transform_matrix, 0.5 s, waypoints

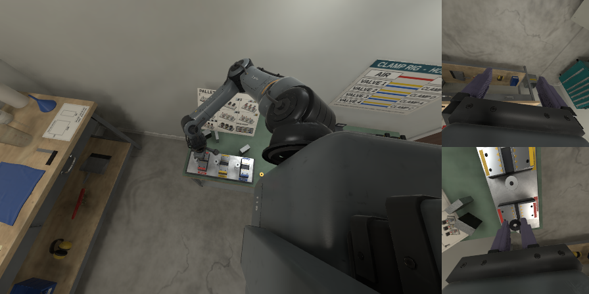R 320 -299 183, 0 0 -100, -1 100 0, 25. L 337 422 304, 36 22 -91, -14 97 18, 94. Base. Head -80 69. Camera 170 -55 997, 6 -36 -93, -98 -17 0
right matrix: -1.000 -0.012 -0.004 0.320 -0.012 1.000 0.004 -0.299 0.004 0.004 -1.000 0.183; gripper: 0.025
left matrix: -0.923 -0.137 0.359 0.337 -0.059 0.974 0.218 0.422 -0.379 0.180 -0.907 0.304; gripper: 0.094
base: 0.000 0.000 0.000
head: -1.397 1.200

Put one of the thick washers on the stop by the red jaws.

right matrix: -1.000 -0.013 -0.002 0.376 -0.013 1.000 0.002 -0.293 0.002 0.002 -1.000 0.143; gripper: 0.000
left matrix: -0.923 -0.137 0.359 0.337 -0.059 0.974 0.218 0.423 -0.379 0.180 -0.908 0.304
